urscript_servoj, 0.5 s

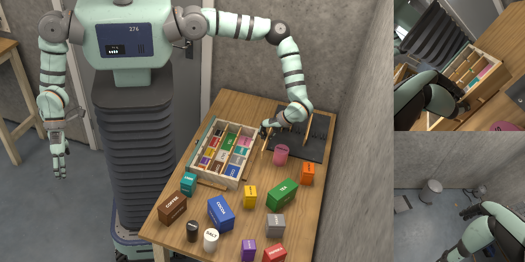R joints 18 13 -9 125 53 -129 66, 427 -192 264, 0 0 -100, 100 0 0, 81, tips 13 -10 103, 18 89 104, 3 90 105. L joints 9 88 -52 80 -75 85 14, 205 523 120, 1 0 -100, 40 92 1, 2, tips 13 -31 104, 19 -45 106, 3 -46 105. Torso joints 410. Base. Camera 1251 149 1136, -73 6 -68, 8 100 1
servoj([0.3122, 0.2340, -0.1610, 2.1787, 0.9324, -2.2569, 1.1534]) # right
rq_move(0) # right
set_thumb([0.013, -0.010, 0.103]) # right
set_index([0.018, 0.089, 0.104]) # right
set_middle([0.003, 0.090, 0.105]) # right
servoj([0.1500, 1.5370, -0.9049, 1.3881, -1.3092, 1.4763, 0.2509]) # left
rq_move(249) # left
set_thumb([0.013, -0.031, 0.104]) # left
set_index([0.019, -0.045, 0.106]) # left
set_middle([0.003, -0.046, 0.105]) # left
set_torso([0.410])
set_base([0.000, 0.000, 0.0000])

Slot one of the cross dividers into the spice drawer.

servoj([0.3118, 0.2333, -0.1613, 2.1799, 0.9327, -2.2580, 1.1541]) # right
servoj([0.4282, 1.4986, -1.1532, 1.8168, -1.9950, 1.6879, -0.0520]) # left
rq_move(255) # left
set_thumb([0.014, -0.040, 0.101]) # left
set_index([0.017, -0.039, 0.103]) # left
set_middle([0.003, -0.043, 0.104]) # left
set_base([0.000, 0.000, -0.0005])
